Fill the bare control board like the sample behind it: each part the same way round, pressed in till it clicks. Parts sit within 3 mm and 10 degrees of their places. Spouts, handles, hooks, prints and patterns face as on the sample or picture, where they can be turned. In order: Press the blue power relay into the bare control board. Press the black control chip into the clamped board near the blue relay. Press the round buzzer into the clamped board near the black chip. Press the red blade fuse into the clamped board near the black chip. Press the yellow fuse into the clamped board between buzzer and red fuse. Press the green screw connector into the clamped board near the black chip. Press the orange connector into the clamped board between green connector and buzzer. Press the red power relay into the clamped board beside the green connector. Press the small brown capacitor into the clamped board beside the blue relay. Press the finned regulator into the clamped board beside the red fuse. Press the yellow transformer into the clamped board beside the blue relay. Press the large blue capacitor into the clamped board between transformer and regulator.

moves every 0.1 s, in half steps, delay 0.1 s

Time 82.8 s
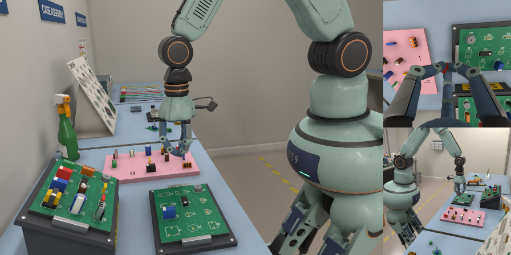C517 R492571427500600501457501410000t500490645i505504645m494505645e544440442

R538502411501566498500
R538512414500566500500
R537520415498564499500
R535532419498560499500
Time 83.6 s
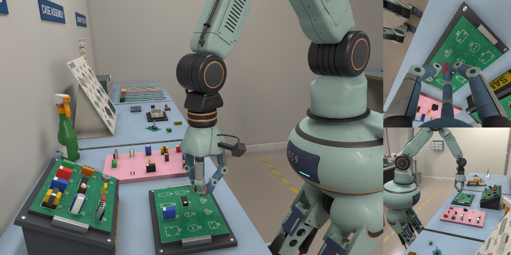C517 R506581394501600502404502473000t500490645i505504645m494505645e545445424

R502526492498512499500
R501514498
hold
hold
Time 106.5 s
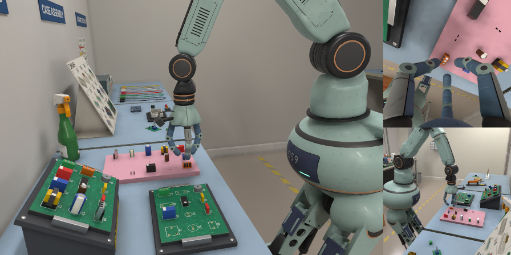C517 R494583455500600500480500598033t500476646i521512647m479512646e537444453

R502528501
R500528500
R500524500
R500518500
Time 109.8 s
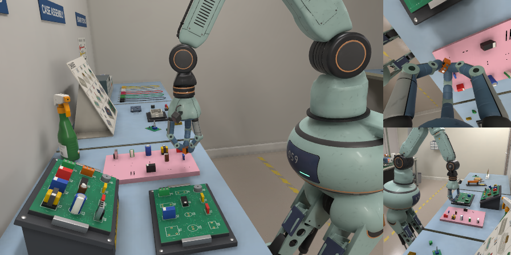C517 R494576449500600501421499561007t500482645i507506643m494505644e543440451

R498480460501428498500
R497484457500430500500
R497488457500428500500
R498492455501426498500i486487488m517481484
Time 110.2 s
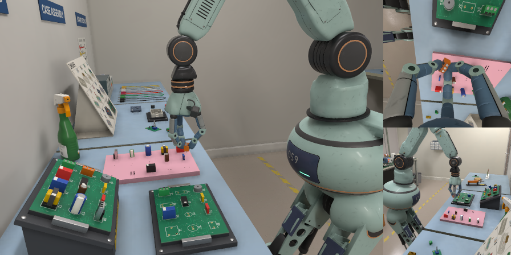C517 R494571440500600501401500511007t500482645i507505643m494505645e546438447

R497498454499428497500
R497502454498428499500m516480483
R497506457500428500500
R498508455500428500500
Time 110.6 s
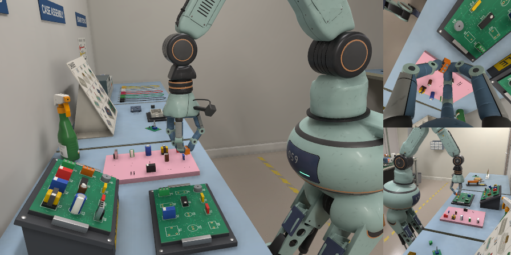C517 R493570431500600501410501457007t500482646i507505643m494505645e546439443

R497512457500430500500
R499518458500428500500
R498522460500426500500i487487489m515480484
R498526464501428498500
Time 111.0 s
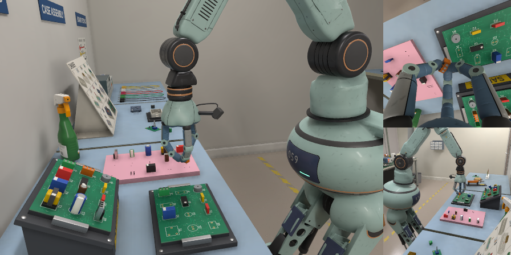C517 R493573421500600502446501416007t500481646i507505643m494505645e544441438

R497530468501430498500
R499534474500436500500
R499532481500448500500
R500530488500458500500t500522488i488487490m514479484
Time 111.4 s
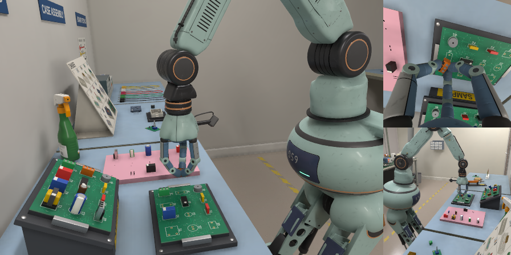C517 R492579414500600502495502400007t500481646i507505643m494505645e540446433

R500524496500470500500
R499516497500484500500
R500510500
R500504500500498500500
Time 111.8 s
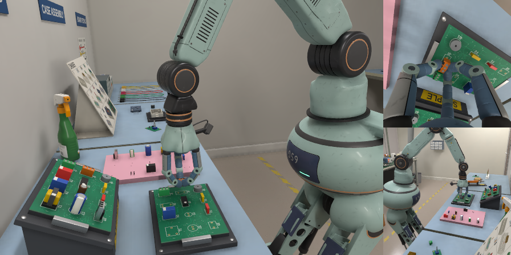C517 R492585412500600502519502402007t500481646i507505643m494505645e537450431

Ri489487491m513478485
hold
hold
R498500499498500496500
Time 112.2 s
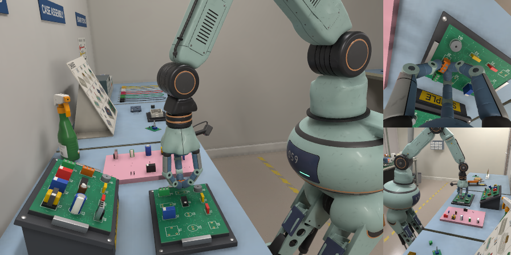C517 R492585412500600502520502402007t500481646i507505643m494504645e537450431

R497504498498500492500
R498506499
R501508498i490487491
R501508498
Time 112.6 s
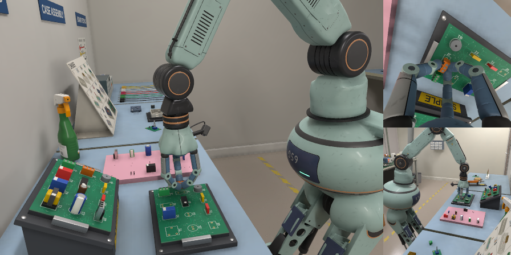C517 R492586412503600501520501402007t500481646i507505643m494504645e535451431

R500510500
R500512500
R499514502
R499516502t500523487i491486491m513479485
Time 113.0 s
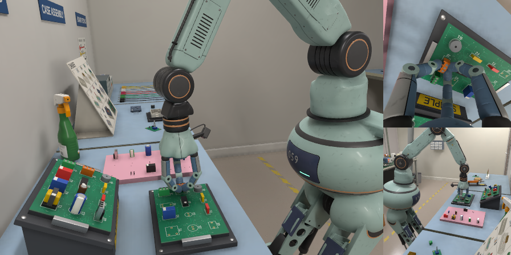C517 R492587412503600501520501402007t500481646i507505643m494504645e534452431

R500522500
R502524501
R501526503t500521489i481489485m522487482
hold
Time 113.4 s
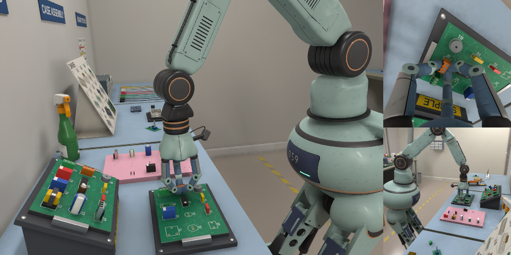C517 R492589412503600501520501402007t500481645i507505643m494504644e534453430

hold
R500520500
hold
R502518501t500515493i486490490m516489488
R502510501t500505498i495497497m506496496
R500500500t500499500i501500500m499500500
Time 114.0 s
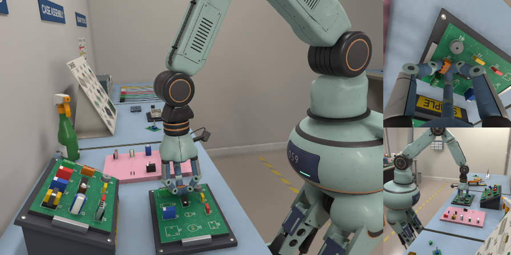C517 R492589412503600502520501402007t500482644i507506642m495506644e533454430

R500500500t500497500i503501500m498501500
R500500500t500495500i504502500m497502500
R500498500
R500494500t500498500m497501500
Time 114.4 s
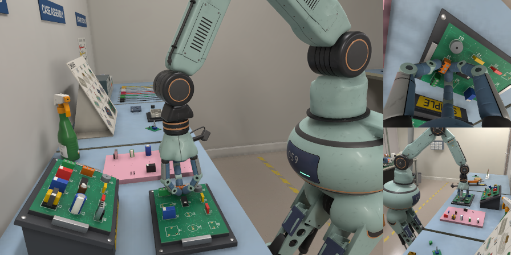C517 R492589412503600502520501402013t500479645i509508643m493508644e534453430

R502486501t500502500i503501501m497501500
R501478505t500502501i506502502m490504501
R499466518t500500502i507503503m490504502
R498456536i507503503m491503502
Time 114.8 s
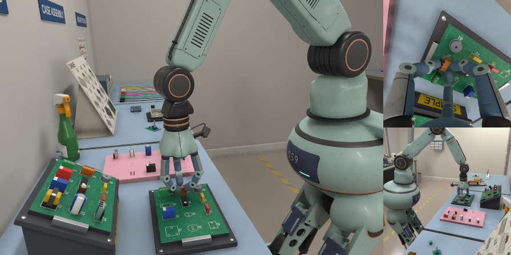C517 R492586412503600501520501402019t500478645i513509644m489509644e535451431

R497454561t500498501
R498460584500500500500i503501501
R495472601m498500500
R494484610499500502500t500499500
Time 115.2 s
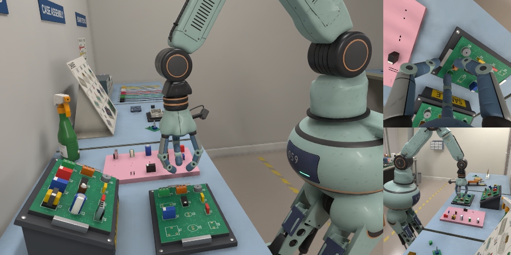C517 R491577425503600501520500402031t500476647i520512646m480512646e540444439

R495492613
R494498610i501500500
R494504610502500501500
R493510612
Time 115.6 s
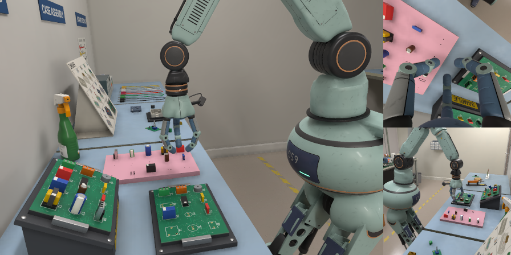C517 R490574449502600500520499402033t500476647i521512646m479512646e541441451

R494516610
R494520603502500501500
R497522586
R497522565501500503500
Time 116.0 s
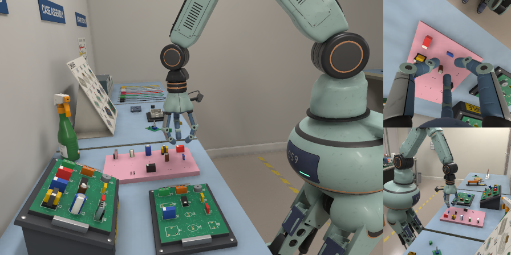C517 R489577472502600500520499402033t500475647i521512646m479512646e538444462

R498522543
R499518522
R501512510
hold
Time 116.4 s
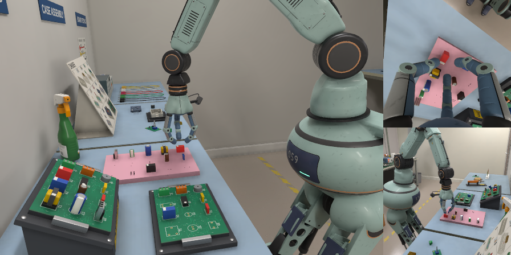C517 R489582483501600500520499402033t500475647i521512646m479512646e535447468

hold
hold
hold
R498510499
R498518499
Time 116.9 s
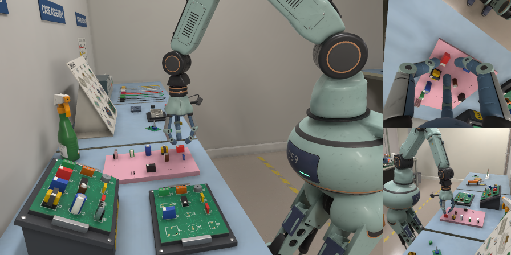C517 R489582483501600500520500402033t500475647i521512646m479512646e535447468

R500524500
R502524501
R500520500
R500514500
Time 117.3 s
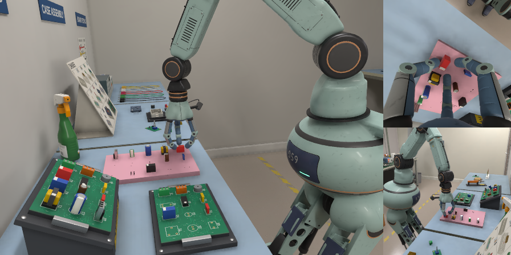C517 R489587483501600500520500402033t500475647i521512646m479512646e532450469

hold
hold
hold
Rt500505500i496498500m504498500
hold
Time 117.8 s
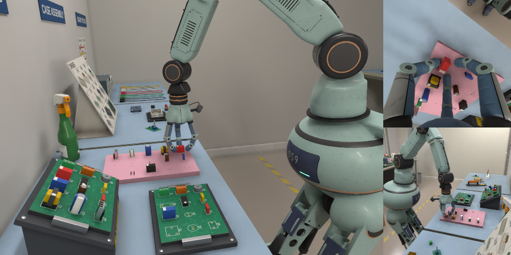C517 R489589483500600500520500402033t500475647i521512646m479512646e531451469

Rt500505500i496498500
Rt500505500i496498500m504498500
Rt500505500i496498500m504498500
Rt500505500i496498500m504498500
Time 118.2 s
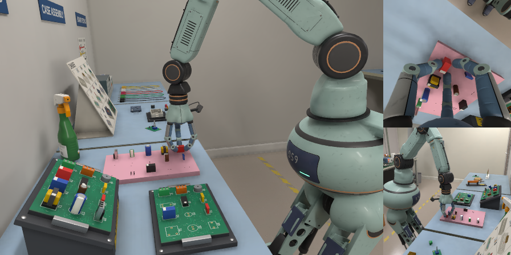C517 R489589483500600500520500402023t500481647i517510647m483510646e531451469

Rt500501500i499499500m500499500
Rt500510495i489493494m511493494
Rt500518490i478487486m521487487
Rt500524485i472483479m527484480
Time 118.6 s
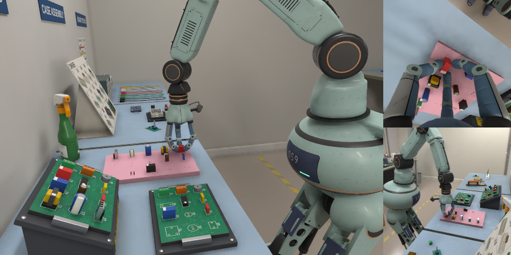C517 R489589483500600500520500402019t500483647i515509647m485509646e531451469

R499494497t500523486i475484481m524484482
R499484497t500524486i477484482
R501470491t500523487i478484483
R501456482i477484482m524485482
